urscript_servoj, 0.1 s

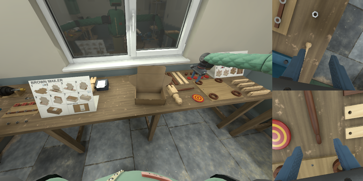R joints 102 56 -121 75 103 -71 -87, 873 -576 137, 0 0 -100, 97 23 0, 58. L joints 111 104 -113 74 90 -85 -100, 422 1039 156, 5 -5 -100, -95 -32 -3, 44. Torso joints 722. Base. Head 0 43. Camera 142 3 666, 73 0 -69, 0 -100 0
servoj([1.7789, 0.9704, -2.1149, 1.3095, 1.7908, -1.2451, -1.5270]) # right
rq_move(121) # right
servoj([1.9291, 1.8114, -1.9663, 1.2945, 1.5676, -1.4800, -1.7500]) # left
rq_move(152) # left
set_torso([0.722])
set_base([0.000, 0.000, 0.0000])
set_head([0.0004, 0.7495])

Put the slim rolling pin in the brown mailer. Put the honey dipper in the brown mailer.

servoj([1.8923, 1.7151, -2.0075, 1.0786, 1.6231, -1.4338, -1.9491]) # left
set_base([0.000, 0.000, 0.0001])
